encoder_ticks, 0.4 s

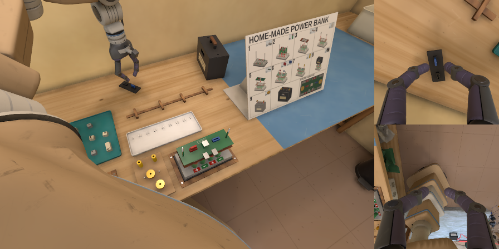R joints 146 39 -123 130 -67 33 -63, 302 -266 222, 1 0 -100, -50 -86 0, 25, tips 0 -21 146, 0 21 147. L joints 116 57 -133 69 -74 21 101, 394 546 85, -1 -2 -100, -100 -1 1, 24, tips 0 21 146, 0 -20 146. Torso joints 464. Base. Head 35 56. Camera 83 43 522, 46 32 -83, 57 -82 0
3710,2488,654,3532,1286,2427,1329,25,0,-21,146,0,21,147,3370,2696,530,2834,1208,2291,3192,24,0,21,146,0,-20,146,464,0,0,2048,2445,2680

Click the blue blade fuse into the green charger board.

3710,2488,654,3532,1286,2428,1329,25,0,-21,146,0,21,147,3293,2697,539,2781,1267,2282,3222,25,0,21,145,0,-20,146,464,0,0,2048,2445,2680
